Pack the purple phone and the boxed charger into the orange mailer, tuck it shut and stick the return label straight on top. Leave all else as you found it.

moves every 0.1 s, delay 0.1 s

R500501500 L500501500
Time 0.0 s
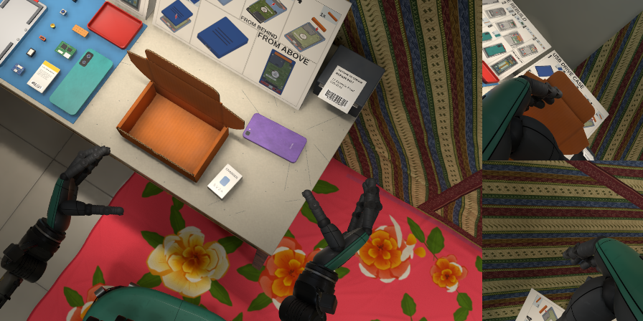C575 R549736301481486597597512520096t515488623i521606624m504606625r487607622l472604602e526774173 L444755309596495527527514405096t515512623i521394624m504394625r487393622l472396602e356769206

Rm500498500
Ri498500500m500481499r500489501l500498501
Ri496500500m500456485r500458494l502476507
Ri495500500m502444462r502436467l506446496
Rm502458456r503449447l507439468
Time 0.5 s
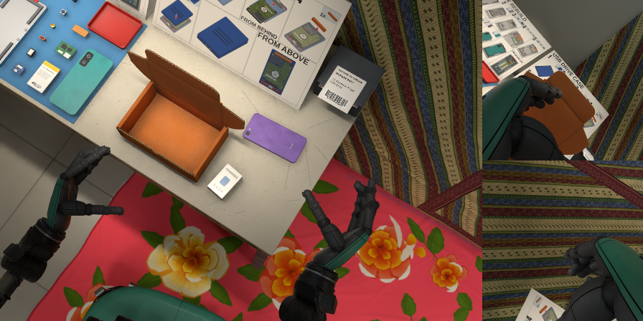C575 R549736301481486597597512520086t515488623i518605624m504573618r487578620l473590608e526774173 L444755309596495527527514405096t515512623i521394624m504394625r487393622l472396602e356769206

Ri498500500m502482468r502476456l504462454
Rl502488463
Rm500499494l500500483
Ri500499500m500500496r500501495l501500494 Lr500501500
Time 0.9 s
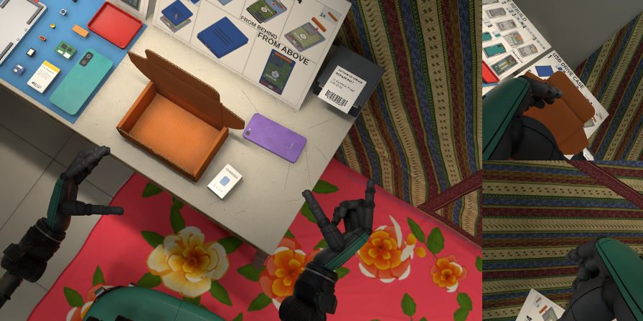C575 R549736301481486597597512520072t515488623i516605624m506544578r490539571l478539563e526774173 L444755309596495527527514405096t515512623i521394624m504394625r487393622l472396602e356769206

R499503502499499499500t500505501i500496501 L502503501501500502500t500498500i500501500r500504500l500502501
R498507504497498497500i500496501 L506505503502500505500t500489503i500505502m500503501
R496513509493495493500t500505501i500495501 L513509506503501510500t500498501i500502501m500503500r500502500
R493520515490492490500t500504501i500494501m500500499 L520513509504502515500
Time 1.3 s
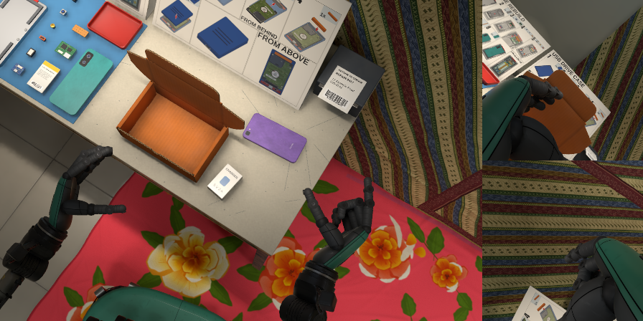C575 R548737302479489597597510522065t515492624i516601625m506544575r490540566l479539559e527774173 L446757310596499527527516405095t515507625i521397625m504395626r487397622l472398603e356770207

R491526520486488487500t500510502i500489502m500500498r500500498l500500499 L527517512506502521500
R488531524483486484500t500504501i500496501m500500499r500500499l500501500e551464509 L532521513507502525500
R488533526481485482500t500500499i500502499r500499500l500500501e553458516 L534521511508502528500
R488535527481485481500i499505499m500500501r500500501l500500501e547458524 L534522509507502529500
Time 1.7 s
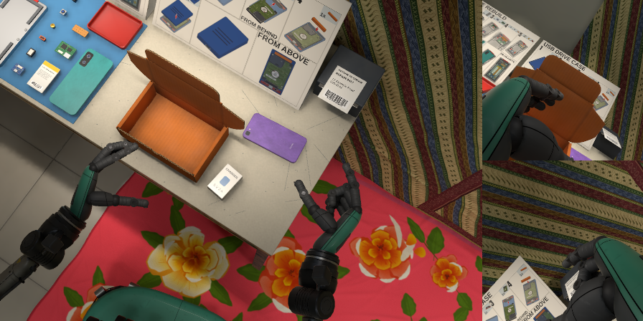C575 R544748311464513593593497536055t515499626i516593627m506544573r490540565l479539559e541765174 L457764315593525525517531406096t515509624i521398625m504397625r487397622l472398603e352771224

R487535527481485481500 L532520506507502529500
R487535527480485481500 L530519503507502529500
R487535526480485481500 L528517500506502529500
R487535526480485481500 L526514497506502530500
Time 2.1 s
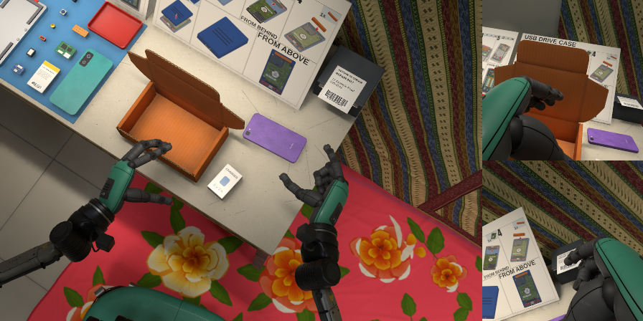C575 R539763321455546577582486556060t515496624i515598626m506544574r490540566l479539560e556752186 L469773317577557527500543410096t515509624i521398625m504397625r487397622l472398603e353770247

R485535527480484481500 L524512496506502530500
R484534528480484481500 L522511495505503529500
R484535528481484481500 L521511496505503529500e536500532
R483535529481485481500 L520510496505504529500
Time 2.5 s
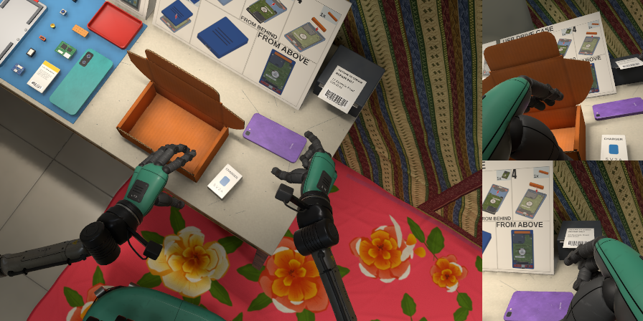C575 R534778331457574552565485575060t515496624i515598626m506544574r490540566l479539560e559746203 L477779316550581530478545414096t515509624i521398625m504397625r487397622l472398603e364771262

R483535529481485481500 L520510498504504529500
R483534529481485481500 L520510499503504529500
R484532525483486482500 L521511500503504530500
R486529522485488485500 L521512501503504530500
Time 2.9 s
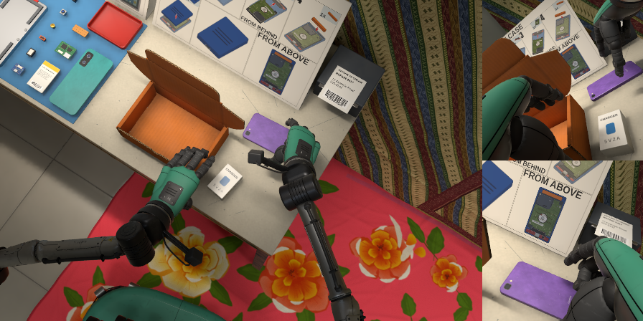C575 R528792342471593522545493589060t515496624i515598626m506544574r490540566l479539560e553744224 L484783315515593533457537418096t515509624i521398625m504397625r487397622l472398603e380770272

R490523516489491489500 L522514503503504529500
R494516510493495492500 L523515505502505529500
R497509505497498495500 L523517506501505527500
L522519507501504525500
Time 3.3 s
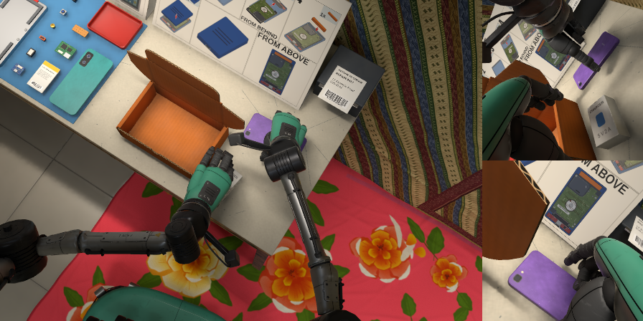C575 R525801347483598506534500594060t515496624i515598626m506544574r490540566l479539560e543743238 L491789317479591536440517422096t515509624i521398625m504397625r487397622l472398603e400767278

L518522506500503520500e536485503
L513522505500503514500
L507519504500502508500
L503515501
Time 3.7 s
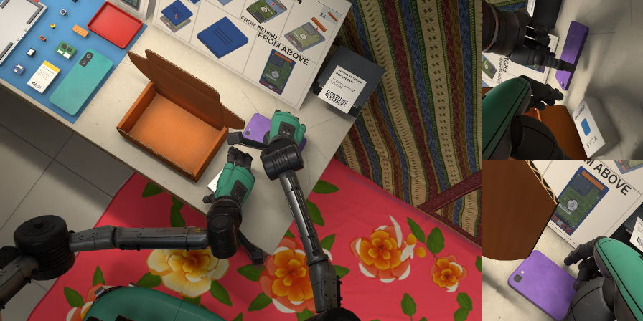C575 R525801347484599506534500594060t515496624i515598626m506544574r490540566l479539560e542743239 L497796320458582538435501424096t515509624i521398625m504397625r487397622l472398603e415761279

L501509500
hold
hold
L500501500
hold
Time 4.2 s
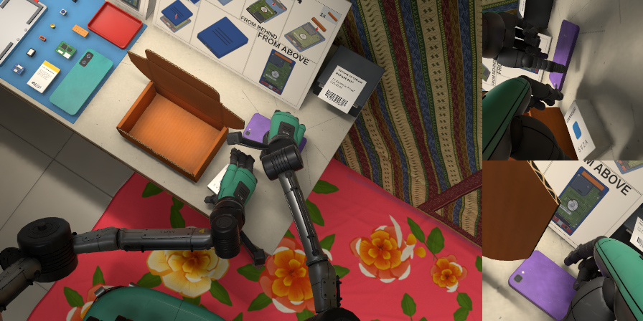C575 R525801347484599506534500594060t515496624i515598626m506544574r490540566l479539560e542743239 L497799320457582538434500425096t515509624i521398625m504397625r487397622l472398603e417761278

hold
hold
R500502500
L500502500
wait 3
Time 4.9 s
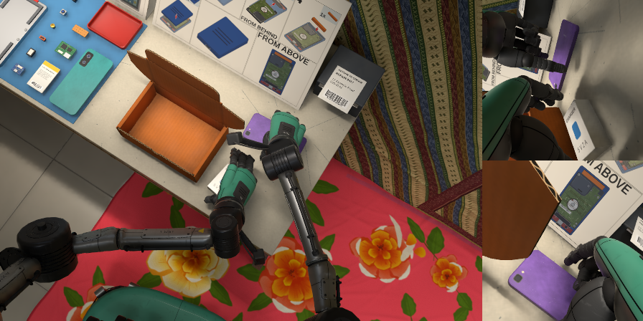C575 R525801347484599506534500594060t515496624i515598626m506544574r490540566l479539560e542743239 L497800320457582538434500425096t515509624i521398625m504397625r487397622l472398603e416761278

R500501500
R502501501 L500502500
R504501502500499500500
R506501503 L500503500
R506501503 L500503500500500501500
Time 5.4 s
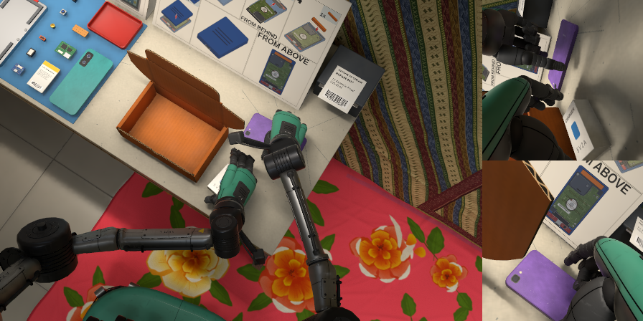C575 R526801348484599506533500594060t515496624i515598626m506544574r490540566l479539560e542743239 L497800320457582538434500425096t515509624i521398625m504397625r487397622l472398603e416761278

R504501503 L500504500
R502502502 L500505500
R500503501 L500507500
R500505500 L499507500
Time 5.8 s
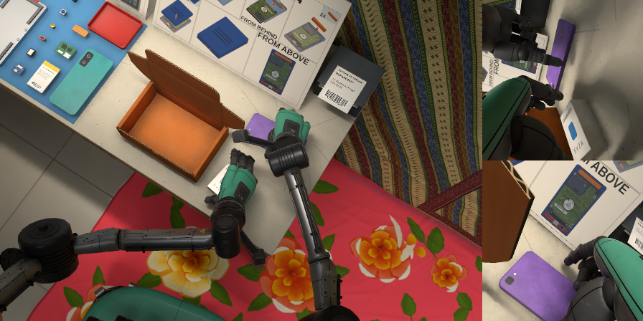C575 R527802349484599506533500594060t515496624i515598626m506544574r490540566l479539560e542743240 L497801320456582538434500425096t515509624i521398625m504397625r487397622l472398603e417761278

R500506500 L500507500
R500507499 L500507500
R500507499 L500508500
R500507500e500498501 L500507500
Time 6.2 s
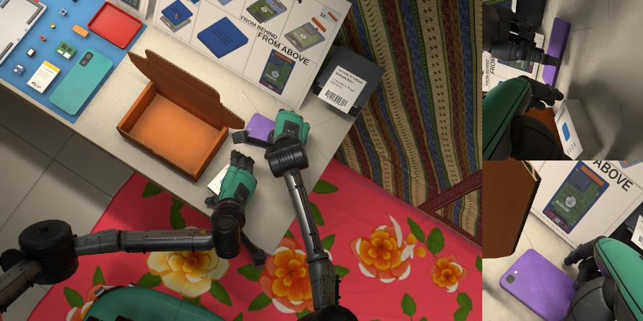C575 R527804349484599506533500594060t515496624i515598626m506544574r490540566l479539560e541744240 L497804320456582538434500425096t515509624i521398625m504397625r487397622l472398603e417762277

R500507500 L500506500
R499507500 L500505500
R500508499 L499504500
R500507500
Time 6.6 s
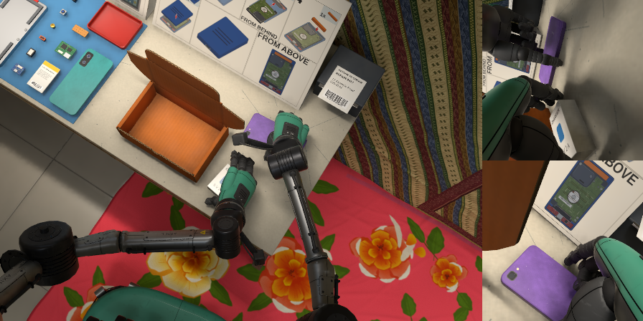C575 R527806349484598506533500594060t515496624i515598626m506544574r490540566l479539560e541744240 L497806320456582538434500425096t515509624i521398625m504397625r487397622l472398603e417762277

R500501500 L500501500
hold
Ri501500500 L501501501
hold
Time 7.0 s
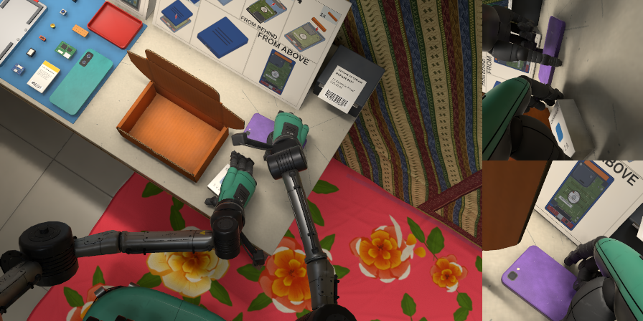C575 R527806349484599506533500594060t515496624i515598626m506544574r490540566l479539560e540744240 L497806320456582538434500425096t515509624i521398625m504397625r487397622l472398603e417762277

hold
hold
R500502500t500506501i500496500 Lt500495501i500502500m500504500r500504500
Rt500512501i500491500 L500502499t500490501i500507500m500509500r500509500l500505503
Rt500513500i500488500 Lt500488501i500509500m500512500r500512500l500507503
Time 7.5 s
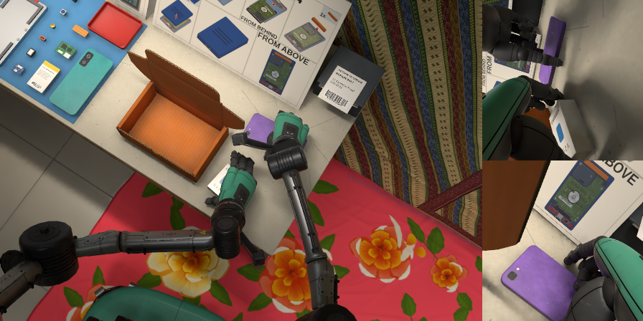C575 R527806349484599506533500594059t515497624i515598625m506544574r490540566l479539560e540744240 L497806320456582538434500425095t515509624i521399626m504398625r488397622l472398603e417762277

Rt500512500i500488500 Lt500491500m500512500r500512500
Rt500504500i500495500 Li500508499m500512500r500511500l501507503
Rt500510500i500488500m500500498r500500498l500500498 Lt500497498i500510499m500505500r500505500l500509503
Rt501519499i501480499m500500497r500500497l501500497 Lt500493499i500503500m500501500r500504500l500510502
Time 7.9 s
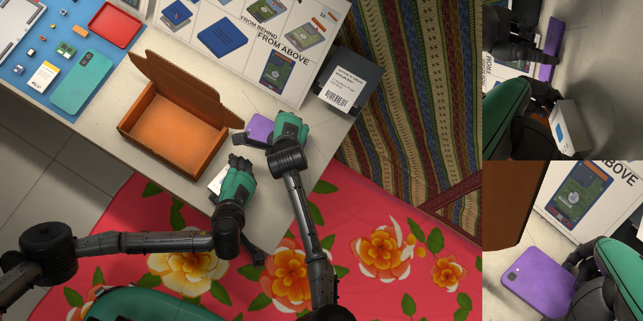C575 R527806349484598506533500594045t515506624i515588625m506544574r490540566l479539560e540744240 L497806320456582538434500425070t515496625i521409626m504412625r488412622l472405607e417762276

Rt501522499i501478499m500500497 Lt500494500m500500499r500501500l500505501
Rt501524498i502477498m500500497r500500497l501501497 Lt500487501i500502501m500504500l500501500
Rm500500497r500500497 Lt500482500i500509500m500507499
Rm500500497l501500498 Li500510500m500508499
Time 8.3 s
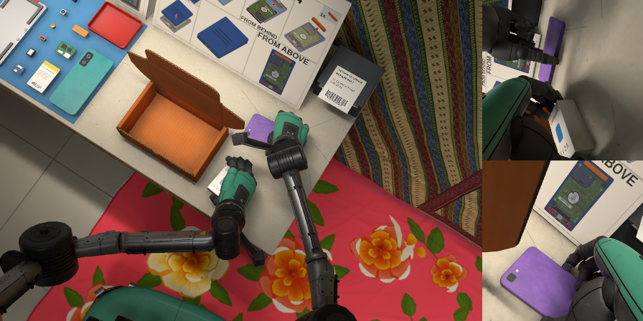C575 R527805349484599506533500594042t515508625i515586626m506544571r490540563l479539557e540744240 L497806320456582538434500425067t516494625i521412626m504412625r488416622l472414609e417762276

Rm500500497r500500497l500500498 Lt500482499i500512500m500511499r500503500l500503500
Lt500481498
Rm500500497r500501497l500500498
hold
Rm501500497r500501498l500501498
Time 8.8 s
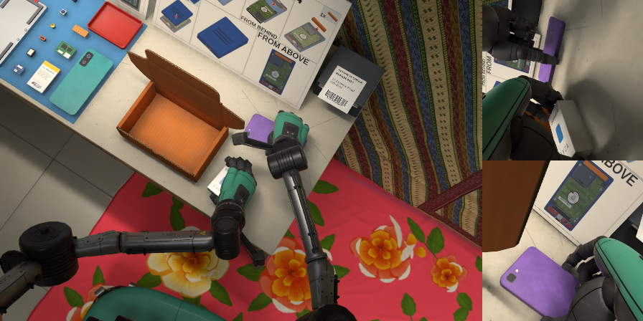C575 R527805349484598506533500594042t515508625i515586626m506544567r490540559l479540553e540744240 L497806320456582538434500425065t515493625i521413626m504413625r488418622l472417609e417762276

hold
hold
R500502500m500501499r500501499l500501499 L500499500
R500499499 L500496500
R501493497 L499489500
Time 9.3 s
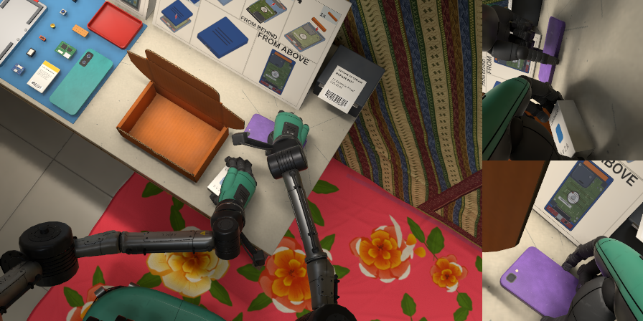C575 R527805349484599506533500594042t515508625i515586626m507544564r490541557l478541551e540744240 L497806320456582538434500425065t515493625i521413626m504413625r488418622l472417609e417762277

R502487495r499501499 L499482499500501500500
R502484491501499500500 L497472496500504502500
R500486487 L493465494499507504500
R500488485500499500500 L484461497498511506500
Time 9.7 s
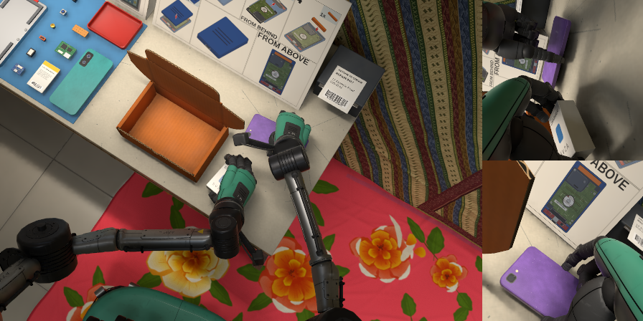C575 R528801347484599506533500594043t515508625i516586626m507545563r490542556l478542551e543743238 L497799319457581538433499426065t515493625i521413626m504414625r488418622l472417609e416761278

R499488483499499500500 L476461501498515508500
R494486473498498501500 L465466510498518509500e463487523
R486484462497498502500 L457471518497520509500
R476481459497500504500 L449478525497521506500
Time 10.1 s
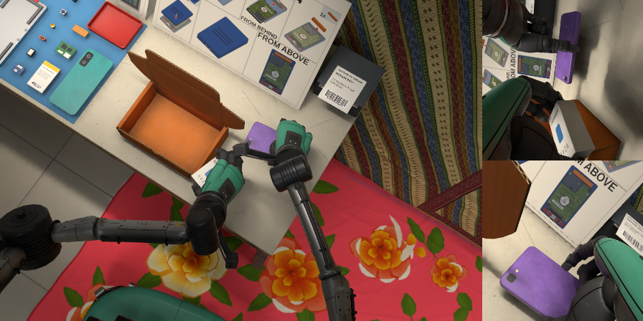C575 R527796339484599505532500595043t515508625i516586626m507545563r490542556l478542551e549742231 L488783320457578545420490441065t515493625i521413626m504414625r488418622l472417609e406758285

R469479464496501505500e513493484 L445482528496521502500
R468477475497502505500e507492494 L441486528496520499500
R472476486497502503500 L441488527496519496500
R479481495498502502500 L447491523497516495500
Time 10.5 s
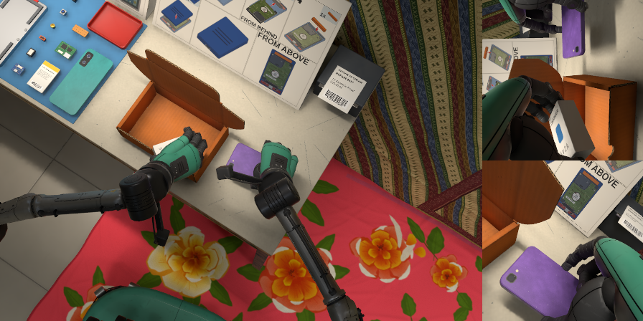C575 R516788325478598502532505595043t515508625i516586626m507545563r490542556l478542551e555740224 L468775330468579552407484467065t515493625i521413626m504414625r488418622l472417609e379753289

R487486500499502502500 L456492519497513495500
R494493502 L469494514498509496500
R499497501 L480496510499505497500
L491499505500502499500
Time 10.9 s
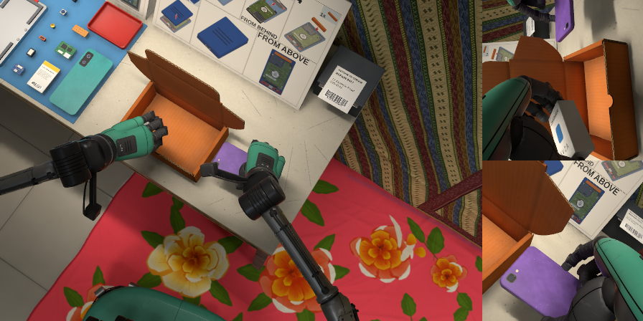C575 R510782324476597501535508594043t515508625i516586626m507545563r490542556l478542551e555739226 L450772338484583554402490486065t515493625i521413626m504414625r488418622l472417609e357746285

Rt503523497r500501500
hold
hold
hold
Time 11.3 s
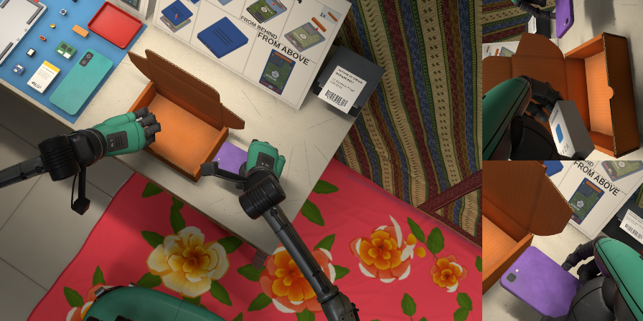C575 R510782324476597501535508594042t516508625i516586626m507545563r490543556l478542551e555739226 L448771339485583554401491487065t515493625i521413626m504414625r488418622l472417609e354744284

B500503497
B499512488
B499526476
B499538465
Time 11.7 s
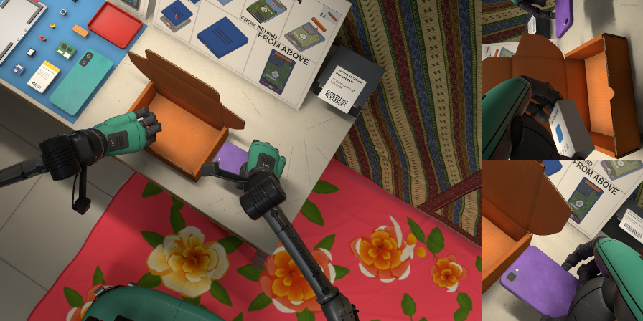C575 R510782323476597501536508593042t516508624i516586626m507545563r490543556l478542551e553739225 L449771340486583554401490488065t515493625i521413626m504414625r488418622l472417609e353744285

B499547458
B499550454
B499549454
B499542459
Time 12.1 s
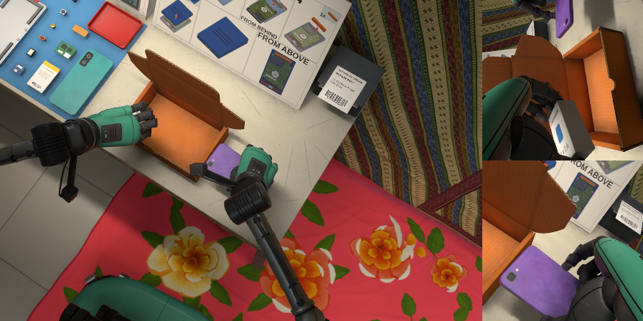C575 R506781321476597504546508589042t516508624i516586626m507545563r490543556l478542551e539739218 L446771344492583555400491499065t515493625i521413626m504414625r488418622l472417609e346744300

B499533469
B500519482
hold
hold
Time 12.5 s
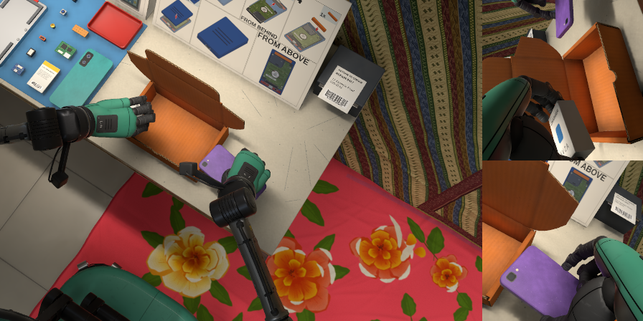C575 R503781320477597506553508584042t516508624i516586626m507545563r490543556l478542551e527739214 L445771348497583556401491508065t515493625i521413626m504414625r488418622l472417609e343744313

hold
hold
hold
hold
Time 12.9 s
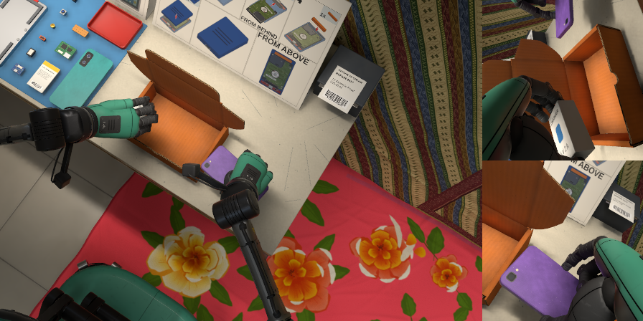C575 R504782319476597506554508584042t516508624i516586626m507545563r490543556l478542551e527739214 L447771347497583556401491508065t515493625i521413626m504414625r488418622l472417609e343744313

hold
hold
R496497501501498499500 L497499504500502499500
R488494503502496498500 L491498511500504498500
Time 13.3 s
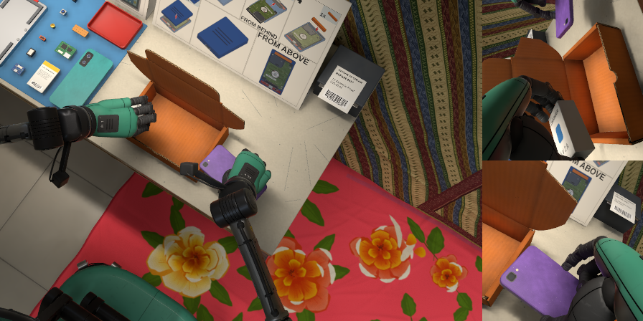C575 R504782320477597506553508584042t516508624i516586626m507545563r490543556l478542551e527739214 L446771348497583556401491508065t515493625i521413626m504414625r488418622l472417609e343744313

R477490507503493497500 L483497522500509497500
R469490511503490497500 L478496530501513497500
R461492519502488496500 L476496535501518497500
R457497526501487497500 L478497535501521497500
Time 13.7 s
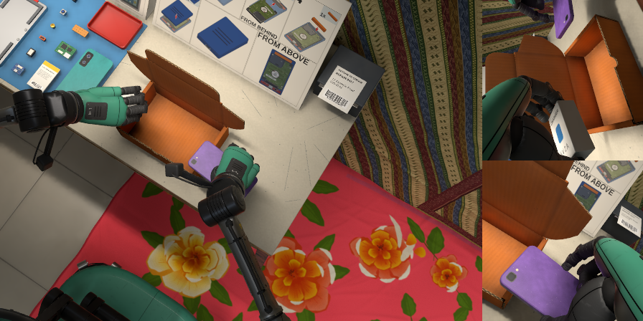C575 R496778322479598507546503589042t516508624i516586626m507545563r490543556l478542551e525739217 L441770355506583556402494520065t515493625i521413626m504414625r488418622l472417609e336740312

R454504534501489498500e478501542 L483498530500521496500t501480499i499510499m501509499
R455509539500492499500e473501544 L488499522500519497500
R459511538501495498500e470501542 L494500512499515498500
R466511534501496498500e470501535 L498500506499510499500
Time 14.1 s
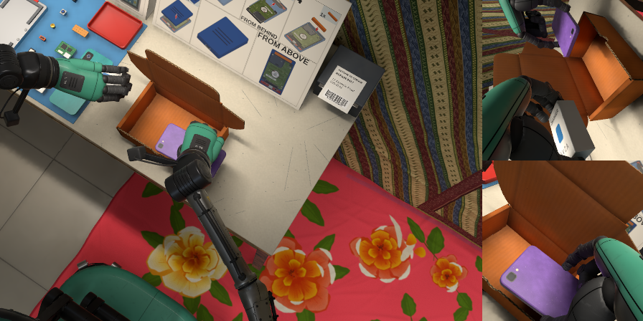C575 R479779335482598505532502595042t516508624i516586626m507545563r490543556l478542551e517740233 L435769367525582552411498546065t516493625i521413626m504414625r488418622l472417609e332736312

R476509525e477500524
R485505517501499500500e484499516
R493503508
hold
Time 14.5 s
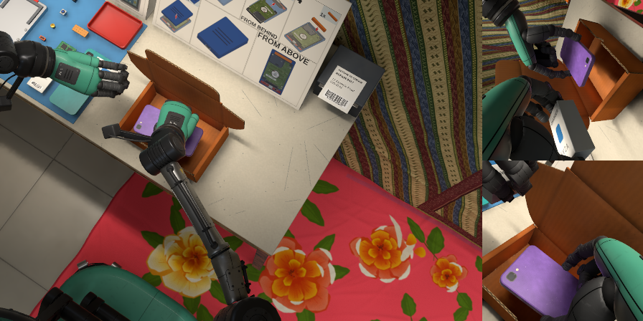C575 R468783346483598504528501596042t516508624i516586626m507545563r490543556l478542551e507740244 L434769368530582548416500554065t516493625i521413625m504414625r488418622l472417609e334737312

hold
hold
hold
R501504501
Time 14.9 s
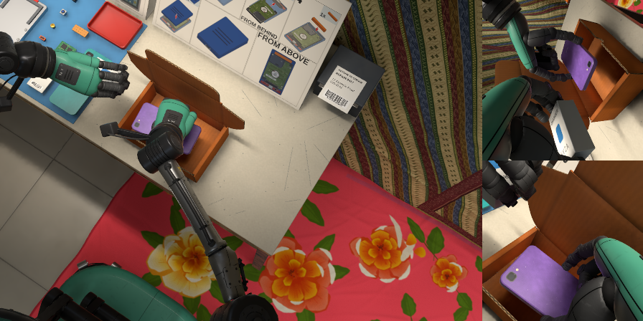C575 R467783347483598505528500596042t516508624i516586626m507545563r490543556l478542551e506740244 L434769368530582548415500553065t516493625i521413625m504414625r488418622l472417609e334737312

R502509503
R504516505501501499500t500522498
R505521506
R504525505
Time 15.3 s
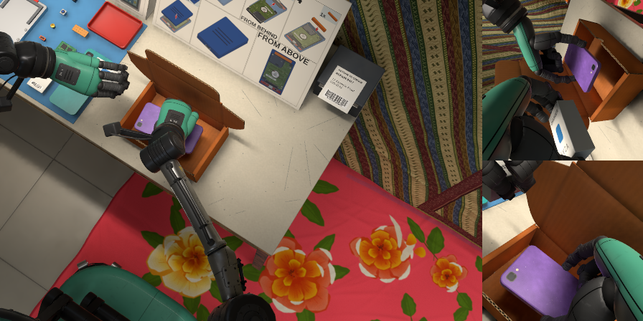C575 R469787348484599505529500596042t516508624i516586626m507545563r490543556l478542551e505741244 L434769368530582548415499553065t516493625i521413625m504414625r488418622l472417609e334737312

R502526503500501500500
R501526502
R500525501
R500521500t503523498
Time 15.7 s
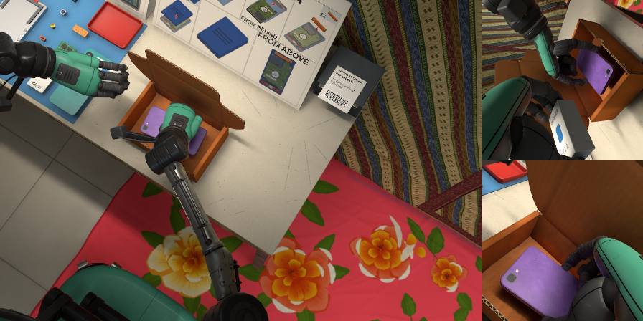C575 R470797350484599505530500595043t515508624i516586626m507545563r490543556l478542551e502745245 L434769368530582548415499553065t516493625i521413625m504414625r488418622l472417609e334737312

R500516500
R500512500
R500509500 Lt499480499
R500506500
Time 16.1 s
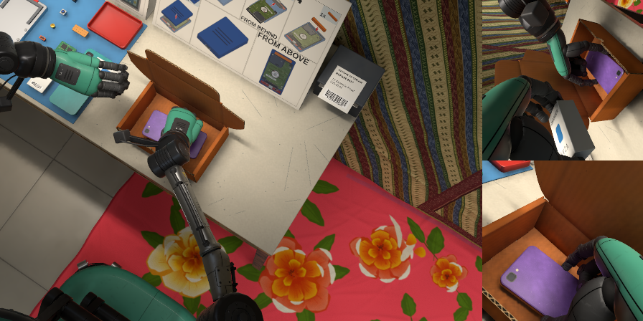C575 R469803350484599506530500595043t516508625i516586626m507545563r490543556l478542551e500747244 L434769368530582548415499553065t516493625i521413625m504414625r488418622l472417609e334737312

R500504500
R500502500
hold
hold
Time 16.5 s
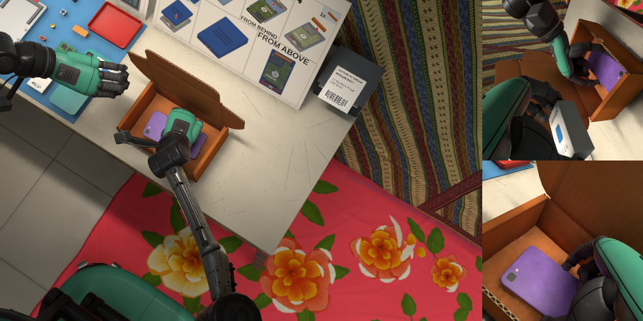C575 R470805350484599506530499595043t516508625i516586626m507545563r490543556l478542551e500748244 L434769368530582548415499553065t515493625i521414625m504414625r488418622l472417609e334737312

Rt500512500i500488500
Rt499500500i500499500
Rt500499500i500501500
Rt500499500i500502500
Rt500499500i500502500 Lt501480499
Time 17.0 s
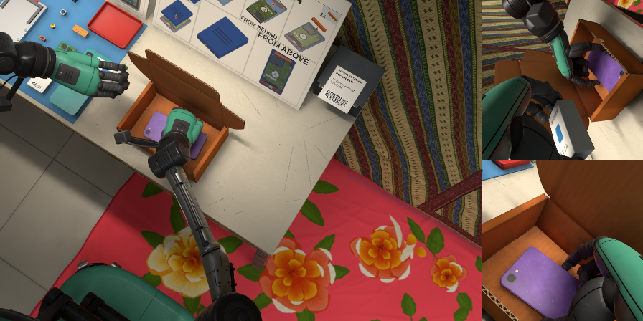C575 R470805350484599506530499595045t515506625i515588626m507545563r490543556l478542551e500748244 L434769368530582548415499553065t515493625i521414625m504414625r488418622l472417609e334737312

Rt500498500i500503500
Rt500494500i500505500m500499504r500498503l500499503
Rm500500506r500499503
Ri500503500m500500506r500498507l501498506
Rm499500506r500500504
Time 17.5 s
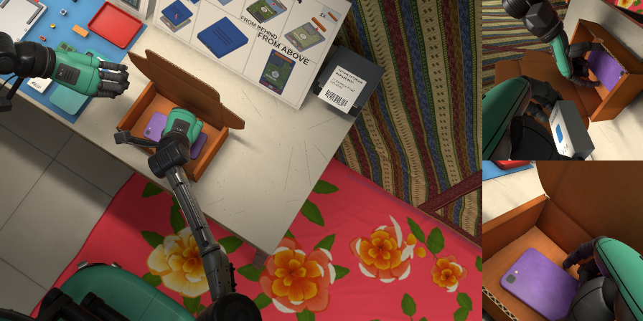C575 R470805350484599506530499595053t515501625i515593626m507544566r490542558l478541553e500748244 L434769368530582548415499553065t515493625i521414625m504414625r488418622l472417609e334737312

Rm499499505r500500503l500500503
Rm500499504r500500502l500500502
Rr500500502
Rr500500502
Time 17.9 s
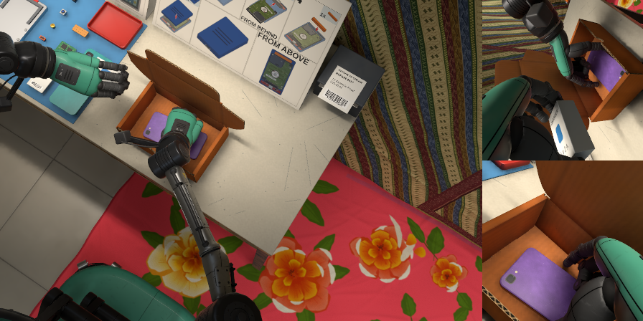C575 R470805350484599506530499595054t515500625i515594626m506544573r490541563l478540558e500748244 L434769368530582548415499553065t515493625i521414625m504414625r488418622l472417609e334737312

Rr500500502l501500501
R500499500e503495501
R500495500r500499501
R500490500l500500501
R499483498
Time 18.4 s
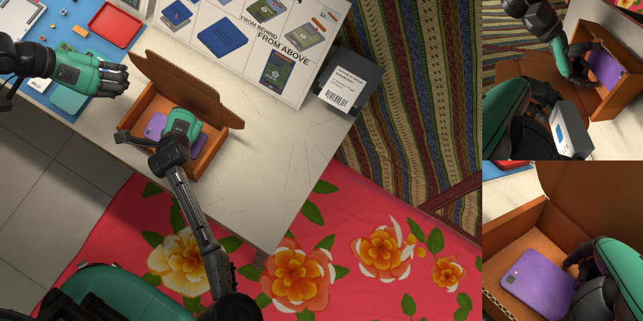C575 R470804350484599506530499595054t515500625i515594626m507543574r490541566l479539559e500747245 L434769368530582548415499553065t515493625i521414625m504414625r488418622l472417609e334737312

R499474497
R498466494500500501500 L503502497
R498463488501502503500 L508504494
R499465480503504507500 L517508488500501499500
